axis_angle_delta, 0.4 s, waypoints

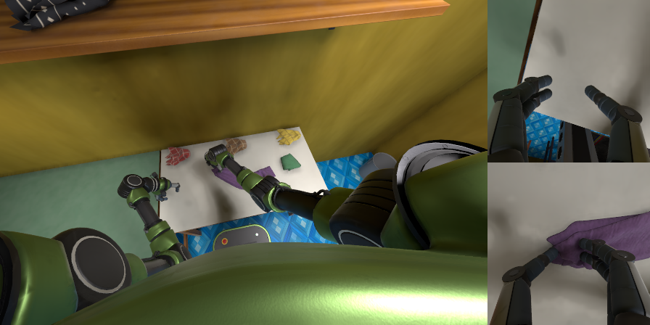R 553 71 19, -6 -7 -100, -66 -74 9, 32, tips 0 -25 146, 12 23 147, -12 24 146. L 408 320 106, -1 0 -100, 36 -93 0, 50, tips 0 34 145, 12 -33 146, -12 -33 146. Base. Head -11 63. Camera 96 -10 945, 44 -9 -89, -19 -98 0

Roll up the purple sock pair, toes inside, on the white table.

right position: -0.6 -0.6 -0.3; rotation: -0.67 0.74 0.01 0.3; gripper: 1.6; thumb: 0.0 0.8 0.0; index: 0.0 -0.8 0.0; middle: 0.0 -0.7 0.0
left position: 0.0 0.0 0.0; gripper: 5.0; thumb: 0.0 0.0 0.0; index: 0.0 0.0 0.0; middle: 0.0 0.0 0.0
base: 0.0 0.0 0.0
head: -0.1 0.0
